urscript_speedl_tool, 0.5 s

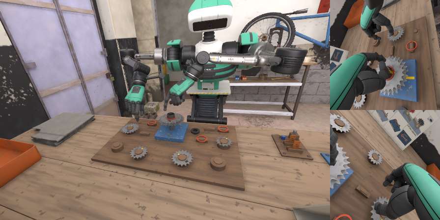R -147 310 617, -10 100 -2, -21 -4 -98, 25, tips 15 19 124, 15 74 126, 6 44 74, -10 40 66, -21 39 60. L 37 283 612, 2 100 1, 98 -3 22, 0, tips 33 -78 94, 29 -110 121, 6 -40 64, -10 -38 59, -22 -37 54. Base. Camera 421, -4 43 90, 100 10 0

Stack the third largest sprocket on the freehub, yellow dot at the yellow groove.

speedl(in_tool([-0.148, 0.005, 0.069, -0.07, -0.05, -0.57]), a=5) # right
rq_move(209) # right
set_thumb([0.000, 0.009, -0.002]) # right
set_index([0.000, -0.012, -0.002]) # right
set_middle([0.000, 0.000, 0.000]) # right
set_ring([0.000, 0.001, -0.002]) # right
set_little([0.000, 0.000, -0.002]) # right
speedl(in_tool([0.105, -0.172, 0.072, 0.00, 0.00, 0.00]), a=5) # left
rq_move(255) # left
set_thumb([0.000, 0.000, 0.000]) # left
set_index([0.000, 0.000, 0.000]) # left
set_middle([0.000, 0.000, 0.000]) # left
set_ring([0.000, 0.000, 0.000]) # left
set_little([0.000, 0.000, 0.000]) # left
set_base([0.000, 0.000, 0.000])
